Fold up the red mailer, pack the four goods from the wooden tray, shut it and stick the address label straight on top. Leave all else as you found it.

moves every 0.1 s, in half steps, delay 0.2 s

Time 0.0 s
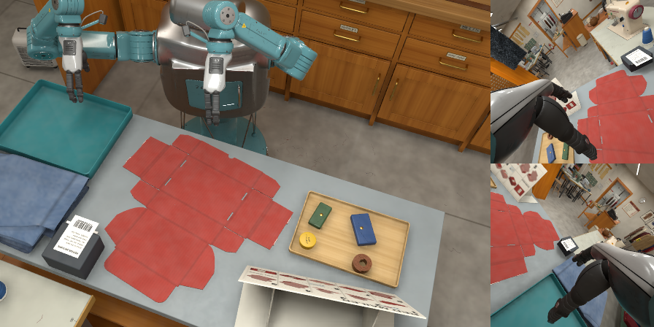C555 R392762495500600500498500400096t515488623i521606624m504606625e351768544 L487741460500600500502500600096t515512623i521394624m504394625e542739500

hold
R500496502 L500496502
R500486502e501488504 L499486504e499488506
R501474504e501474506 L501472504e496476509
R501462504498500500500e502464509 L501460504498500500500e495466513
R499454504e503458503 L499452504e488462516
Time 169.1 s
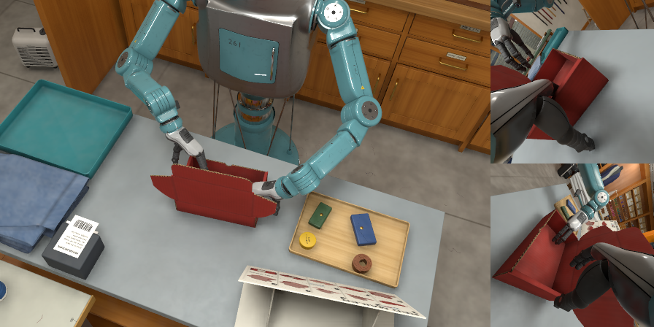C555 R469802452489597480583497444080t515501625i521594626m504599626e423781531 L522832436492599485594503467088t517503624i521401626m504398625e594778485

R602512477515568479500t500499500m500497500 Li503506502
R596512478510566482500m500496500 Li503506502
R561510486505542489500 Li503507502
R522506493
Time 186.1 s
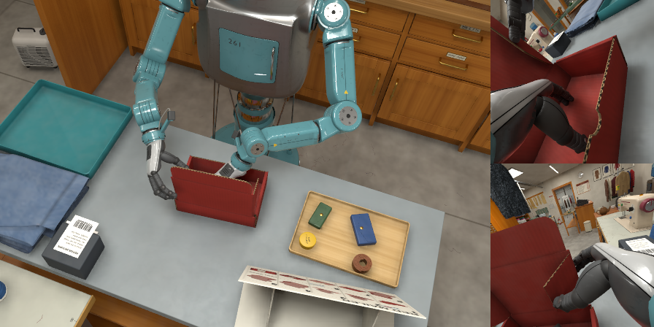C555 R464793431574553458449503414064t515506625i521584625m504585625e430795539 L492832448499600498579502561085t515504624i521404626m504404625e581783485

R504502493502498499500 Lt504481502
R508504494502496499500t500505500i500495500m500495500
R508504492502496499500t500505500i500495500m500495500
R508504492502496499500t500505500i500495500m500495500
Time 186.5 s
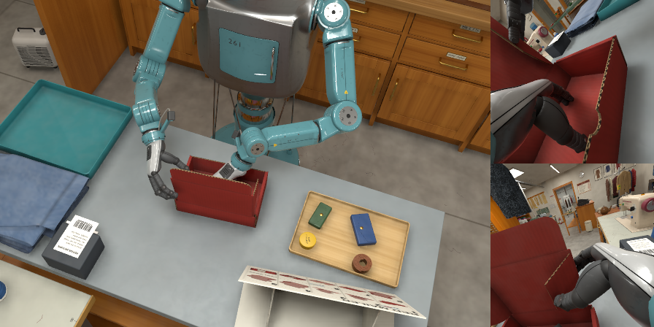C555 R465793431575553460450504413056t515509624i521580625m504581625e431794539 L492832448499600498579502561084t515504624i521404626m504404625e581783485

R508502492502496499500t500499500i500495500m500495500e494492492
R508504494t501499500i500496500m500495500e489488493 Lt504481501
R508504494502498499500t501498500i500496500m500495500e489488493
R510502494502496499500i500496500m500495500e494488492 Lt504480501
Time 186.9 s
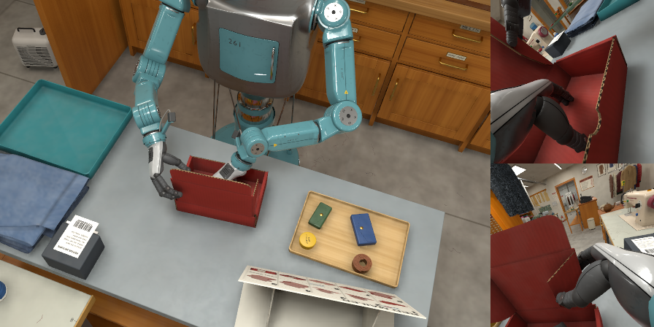C555 R466793430577552463453505412047t514512624i521575625m504575625e429792537 L492832448499600498579502561084t515503624i521404626m504404625e581783485

R508504492504496499500i500496500m500495500e498492491
R508504492502496499500i501496500m500495500
R508504494502496499500i501496500m500495500
R508504494502496499500i500496500m500495500
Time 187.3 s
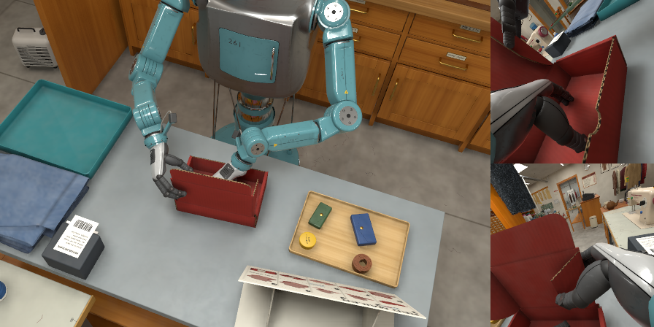C555 R468793430578552466456507411043t514511624i521570625m505569625e429791536 L492832448499600498579502561084t515503624i521404626m504404625e581783485

R508504492502496499500i500496500m500495500
R508504492502496499500i500496500m499500500
R508504494502496499500i500496500
R506502493i500496500
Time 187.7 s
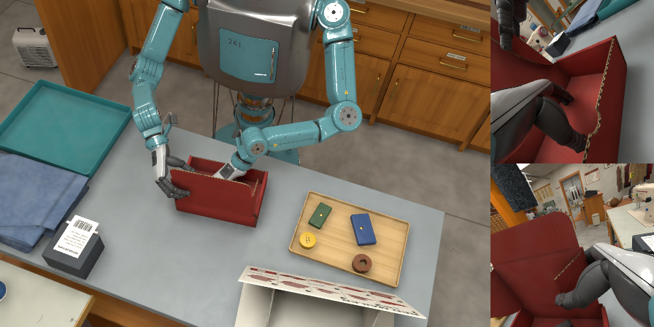C555 R470793429580552469459509409040t515510624i521565625m504564626e429789534 L492832448499600498579502561084t515503624i521404626m504404625e581783485

R503502495t501508500i500498499m500498499
R501504496502500500500t501519498i499492497m501494498
Rt502529495i499486495m501491497
Rt502530493i499483493m501490496
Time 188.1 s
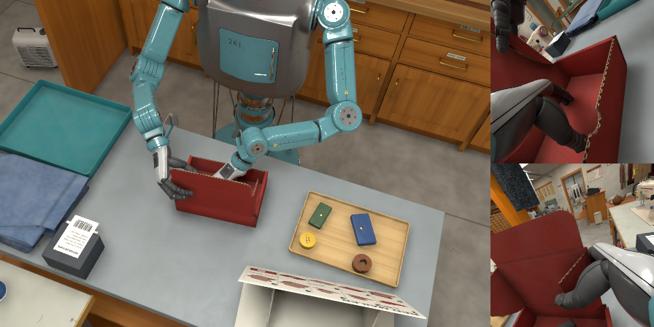C555 R472793429580552471460510409035t515513624i521563625m504564625e430789533 L492832448499600498579502561084t515503624i521404626m504404625e581783485

Rt500528493i499480493m500488496
Rm500488496
Rt499515496i500486496m500492499
R490502498500500500500t500507498i500494497m500497499
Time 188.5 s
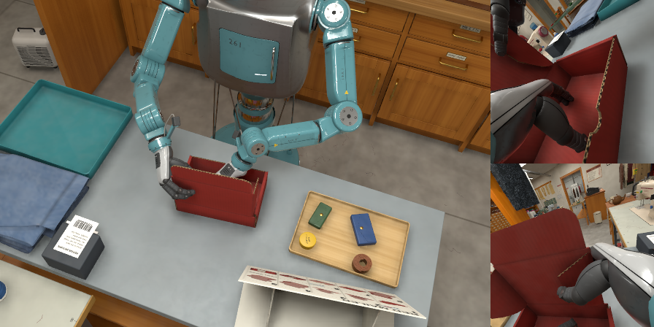C555 R472793429580552471460510409008t517531622i520552622m504556622e430789533 L492832448499600498579502561084t515503624i521404626m504404625e581783485

R484502500498504501500t501500499i500501499m500502499
R479500501498508501500t501500499i498503499m500503499 Lt503481502
R475500502498508501500t500499500i500503500m500504500 Lt503481502
R479502501496506501500t500498500i500503500m500503500
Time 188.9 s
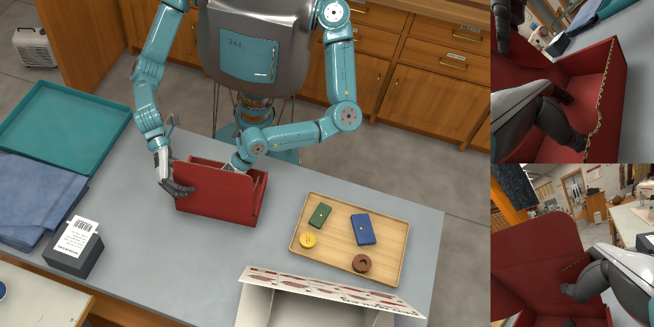C555 R471793429579552469458509409009t517530622i521553622m504556622e429790535 L492832448499600498579502561083t516502624i521404626m504404625e581783485

R482504500495506503500t500498500i500502500m500503500
R484502500497508503500t499489501i500516501m500514501 Lt503482501
R483502502498508501500t499481501i500527502m500516502
R475504509498506501500t499478501i500531501m500520502
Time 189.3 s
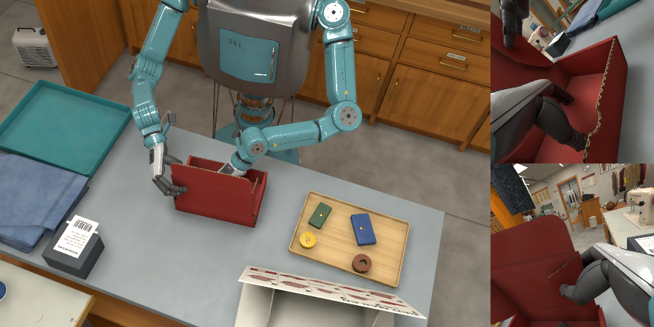C555 R466793430576553462453505412022t516524622i521560623m504562623e428792537 L492832448499600498579502561083t515502625i521404626m504404625e581783485

R467506519498504501500t499477500i500516501m500515502 Lt503483501
R453512524498504500500t499483499i500504501
R441526523497506497500t500494500
R432528525497508495500t500505501
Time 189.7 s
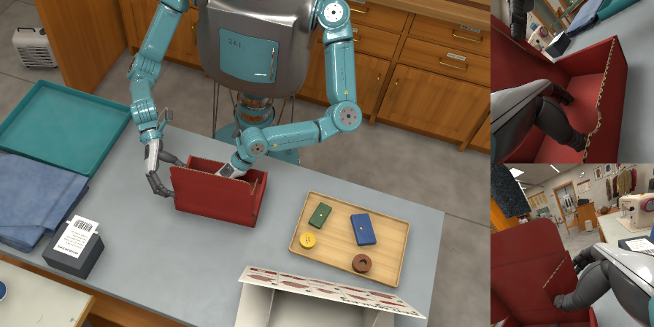C555 R460793434574553459450503414069t515501624i521587625m504582625e424794543 L492832448499600498579502561083t515502625i521404626m504404625e581783485

R426516534497508495500t500510501
R439484533499502504500t500510501
R462444522503494521500t500507501 Lt502484501
R494408499509486539500t500504500
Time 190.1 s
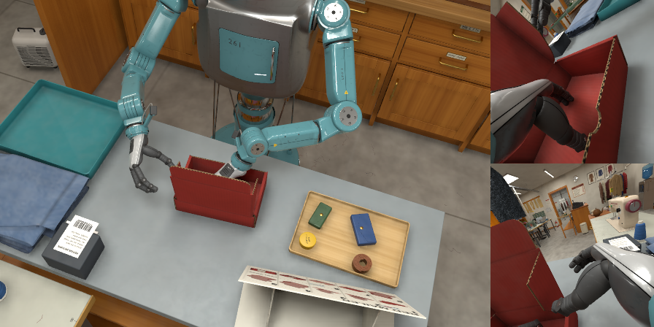C555 R445795442573551454446501416065t515504624i521585626m504584626e417796553 L492832448499600498579502561083t515502624i521404626m504404625e581783485

R524390475516480553500
R540380460519478560500 Lt503484502
R546378455518476562500
R554388453520478562500
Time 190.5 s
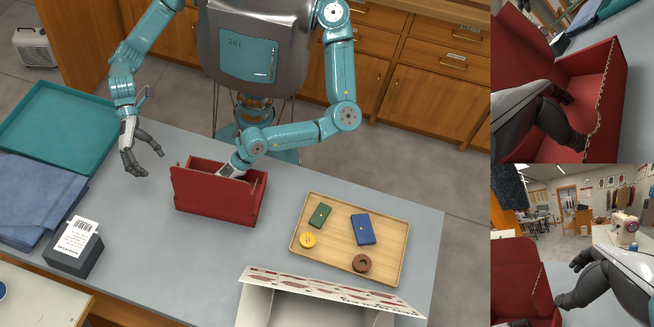C555 R446777440558574466456494411061t515508624i521585626m504584626e413777536 L491832448499600498579502561084t515503624i521404626m504404625e581783485

R568400448522480563500
R576430448522484555500
R575468454519492542500
R572498457515496532500e608418468
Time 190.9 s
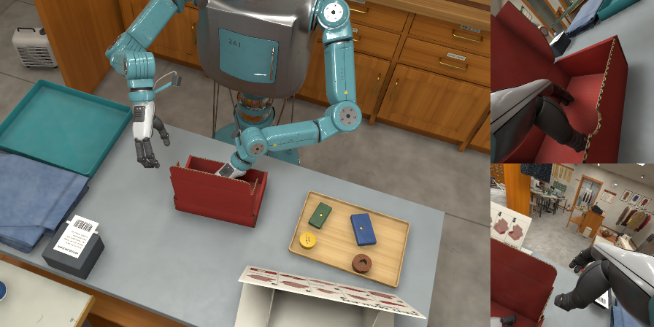C555 R458755431523596487474494404061t515509624i521585626m504584626e429746515 L491832448499600498579502561084t515503625i521404626m504404625e581783485

R565506460512498526500e609424483
R539504474506500516500e571452494 Lt502485501
hold
hold
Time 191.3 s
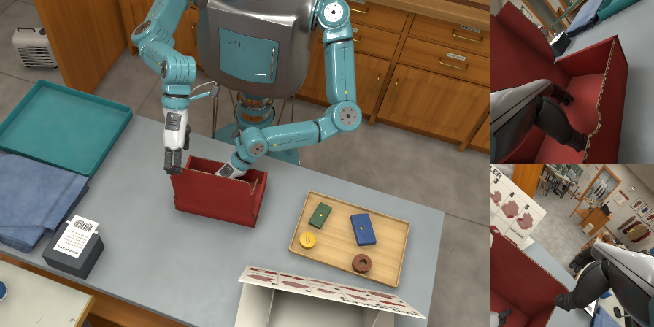C555 R471753424501600500478500402061t515508624i521585626m504584626e450730510 L491832448499600498579502561083t515503625i521404626m504404625e581783485

hold
hold
hold
R499504494
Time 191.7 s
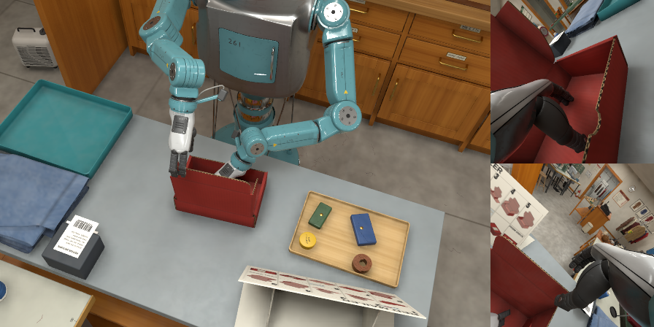C555 R471753424500600500478500403061t515508624i521585626m504584626e450731510 L491832448499600498579502561084t515503624i521404626m504404625e581783485

R499506494
R501504494
hold
hold
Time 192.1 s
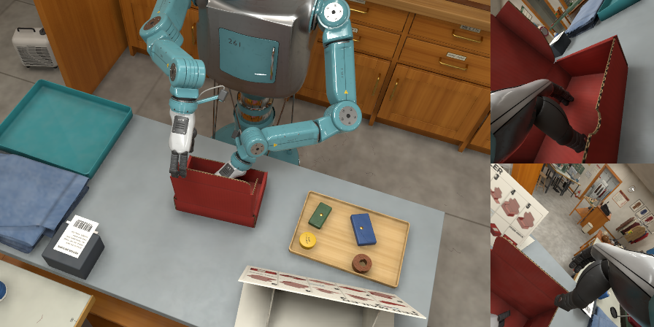C555 R471753423500600500478500403061t515508624i521585626m504584626e450731510 L491832448499600498579502561084t515503624i521404626m504404625e581783485

R499510496t500501500m500499500
R499538496504500499500t500505500i500496500m500495500e489514502
R499570498507500497500e482524496
R499586498509502498500t500505500i500496500m500495500e482528500 Lt503486502
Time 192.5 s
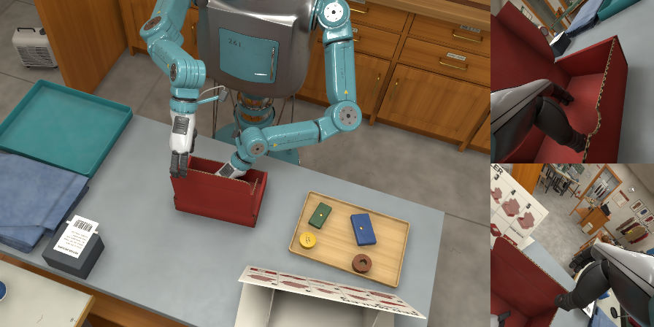C555 R471754423500600500478500403061t515509624i521585626m504584626e450732510 L491832448499600498579502561084t515503624i521404626m504404625e581783485

R500588498509502498500t500505500i500496500m500497500e485526501
R500586498509500498500e489522502
R499580498507500497500t501511499i500492499m500495499e492520500
R499550498t500501500i500499500m500499500e494512499
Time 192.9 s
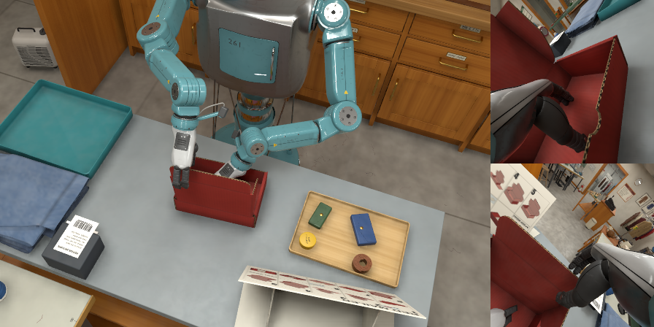C555 R472772424501600506477506403049t515515624i521579626m504578626e446737510 L491832448499600498579502561084t515503625i521404626m504404625e581783485

R499520498i501500500
Ri500502500
R499502496m500501500
R499502494t500502500i500497500m500497500
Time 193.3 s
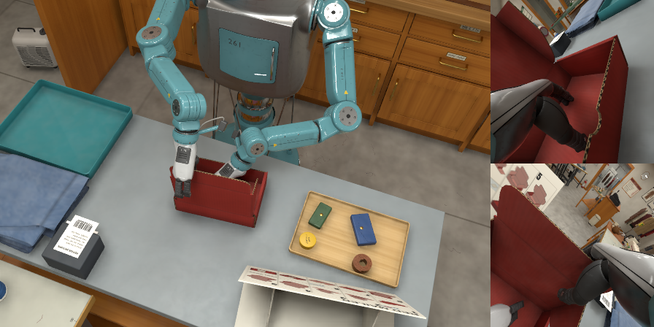C555 R471780424502600508477508403044t515518624i521577626m504577626e445739510 L491832448499600498579502561084t515503625i521404626m504404625e581783485

R498502489489500504500t500508500i500491500m500491500
R496502483474500506500t500512500i500488500m500487500 Lt502486501
R493504478466500506500t500511500i500488500m500488500
R493504476463500508500t500508500i500495500m500494500
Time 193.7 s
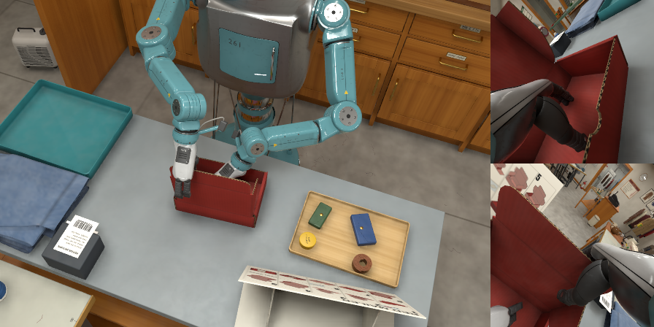C555 R471780423500600502477502403036t515521624i521572625m504572626e442740511 L491832448498600498579502561084t515503625i521404626m504404625e581783485

R495504476463500508500t500499500i500499500m500499500
R497504479463500508500t500505498i500498499m500499499
R495506485463500508500t501513496i500493498m500497498
R497508487461500507500t502523493i499489496m500494497
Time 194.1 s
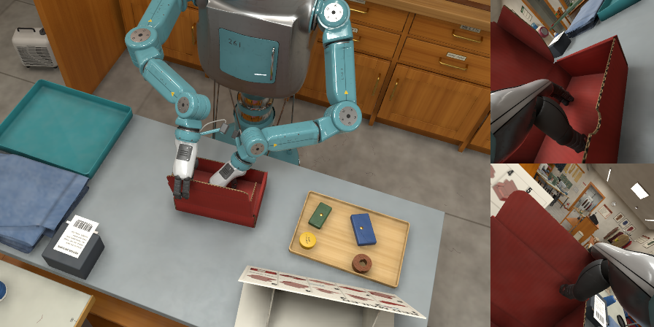C555 R470780418494597475477474406024t515525625i521564625m504563626e435745513 L491832448499600498579502561084t515503624i521404626m504404625e581783485

R496508489461500509500t503526491i499489496m500494497
R497508487461500509500t502524492i500494497m500497498e486528509
R497508487459500509500t502516495i500499500m500498500e492530508
R497510487459500509500t500504499i500501501m500501501e499536506
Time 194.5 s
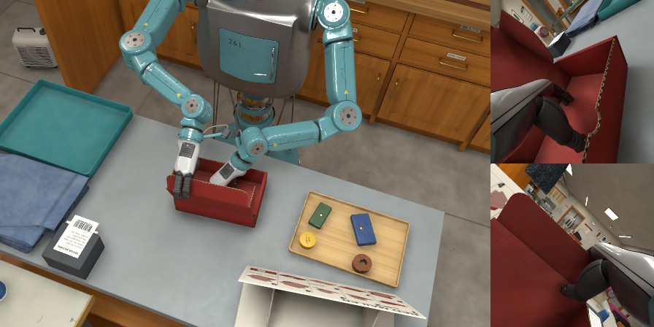C555 R469780416488586450480449416007t516534622i520554622m504557622e430750515 L491832448499600498579502561084t515503624i521404626m504404625e581783485

R495514486459500509500t500500501i500501502m500501502e503540507
R495514485461500507500t500502500i500498500m500500501
R497512487476500507500t501505500m500498501
R498510491t501507499i500495499m500497500 Lt503487501
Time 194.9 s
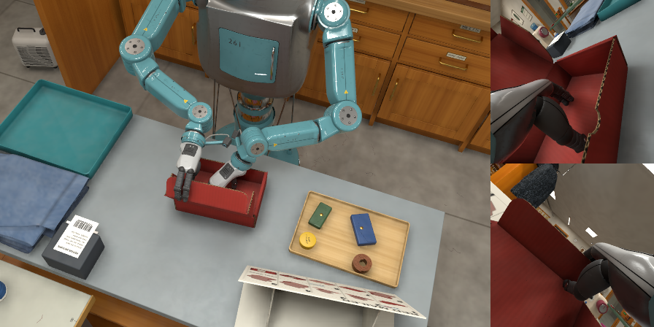C555 R469780413483565426485424437006t515536622i521557624m504558624e430758516 L491832448499600498579502561083t515503624i521404626m504404625e581783485

R497508493496502501500t501503500i500498500m500499500
Rt500501500i500500501 Lt503487502
Rt500499501i500501501m500501501
hold
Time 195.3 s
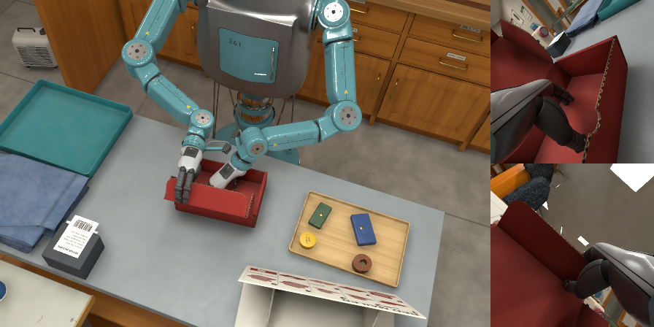C555 R469781413482562423485421440003t515537623i521555624m504556624e431759516 L491832448499600498579502561084t515503624i521404626m504404625e581783485

R498512500502502500500t501500500m500499500
R500518508t500500499i500499499m500500499
R503524513502500500500t500498500i500500499m500501499
R503528515504500501500t500497500i500501499m500502499
R503530515t500496500i500501499m500501499
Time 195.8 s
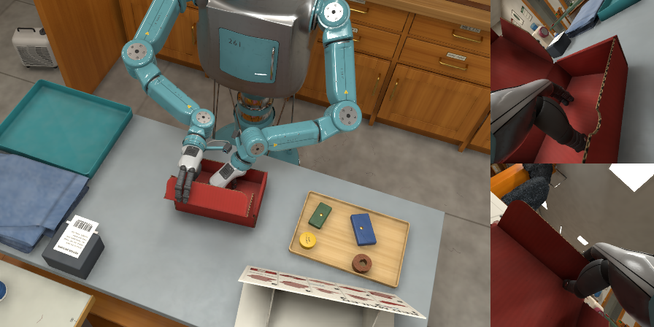C555 R470781414482562423485421440005t515538622i521558624m504557625e430760517 L491832448498600498579502561084t515503625i521404626m504404625e581783485

R505532515t500492500i500503499m500505499
R505536515506500499500t500486501i500509500m500510499
R505540515t500481502i500515500m501512499 Lt503488501
R503540513t500479502i500518499m501515499
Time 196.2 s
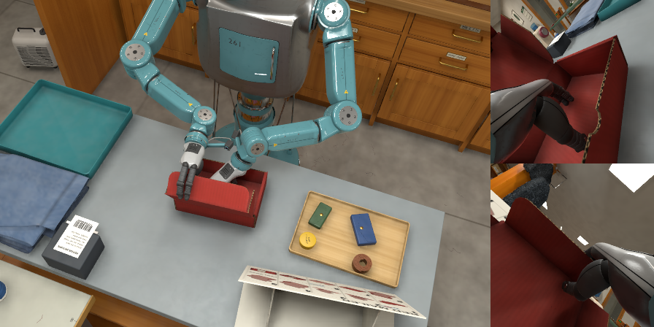C555 R471783418482562424485422440022t515532623i521569625m504569626e428762518 L491832448498600498579503561084t515503625i521404626m504404625e581783485

R504540509t500480501i500521498m501519498e502510500
R503540507t500480500i500522497m501522496
R503538505t500484500i500523496m501522496
R501534504t500481498m500523496
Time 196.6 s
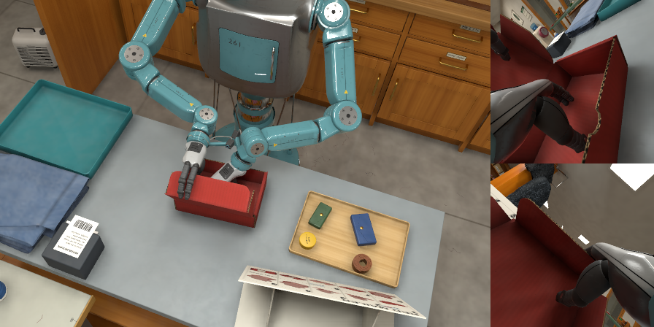C555 R471788422483563424485423439071t515508625i521595624m504594624e428764519 L491832448499600498579502561084t515503624i521404626m504404625e581783485

R501532504t500485496i500519492m500516497
R501532504t500483493i500519488m499509496
R501530502t501482490i500521483m499506493
R500522500t503481486i500519480m499507492 Lt503487502
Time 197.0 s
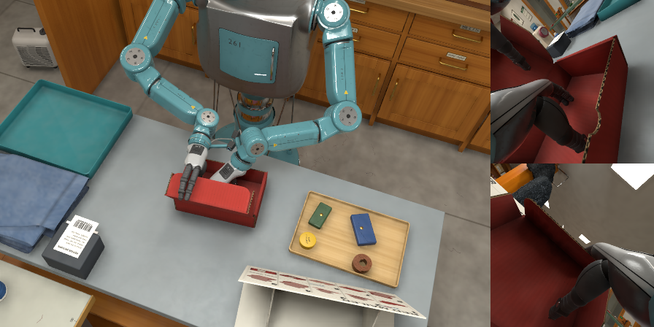C555 R472794424483563425485423438096t515486622i521621617m505619620e428767520 L491832448499600498579502561084t515503624i521404626m504404625e581783485

R499510498506502501500t501485488i501515482m500509490
R499486504517502498500t498491492i501511484m500508491
R501462513528502494500t498497496i501504489m500505495e481456493
R504452519534502494500i501499496m500501500
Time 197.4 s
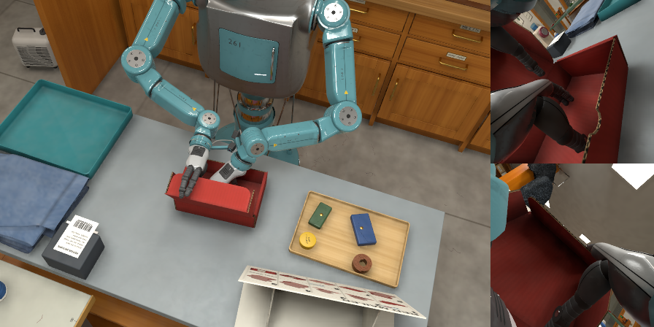C555 R473796425483566426485424436096t517466608i521643598m504628609e427767520 L491832448498600498579502561084t515503624i521404626m504404625e581783485

R503450521536500494500i501493503m500499502
R505446522537500492500i500491507
R504440519535500492500i500490512e494442490
R506432520532500493500i499492511e498438491
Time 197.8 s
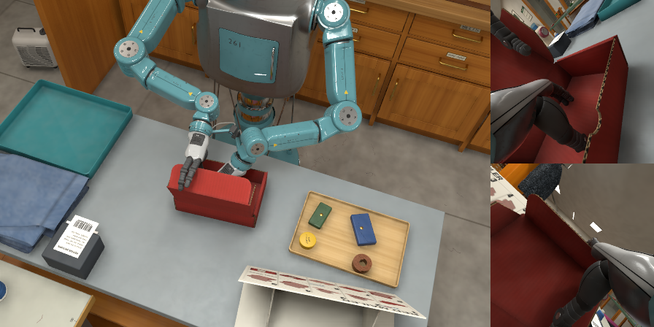C555 R474786431487582444481443420096t515464606i522640593m504631608e424756519 L491832448498600498579502561084t515503625i521404626m504404625e581783485

R505426522532500495500i500494509e504438491
R505422522530500495500e508440492
R504428519528500494500e512446493
R504456511517500496500i500499501
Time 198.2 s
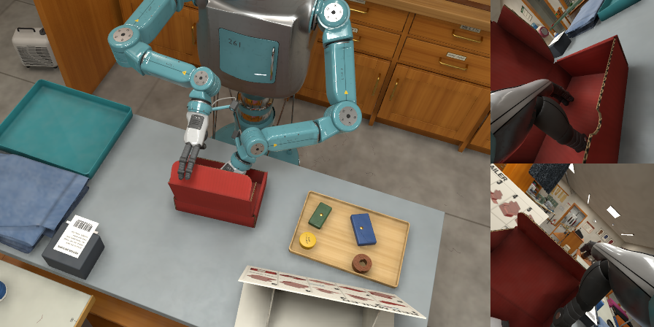C555 R475771437492593465478464409096t515464606i521631605m504631608e424743517 L491832448499600498579502561084t515503625i521404626m504404625e581783485

hold
hold
R499504496502500500500
hold
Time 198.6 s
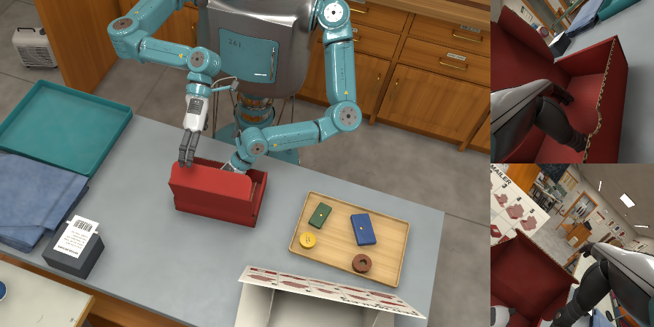C555 R476762440494596474477473406096t515464606i521630607m504631608e425738516 L491832448499600498579502561084t515503625i521404626m504404625e581783485

Lt502488501
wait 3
R497502497
hold
hold
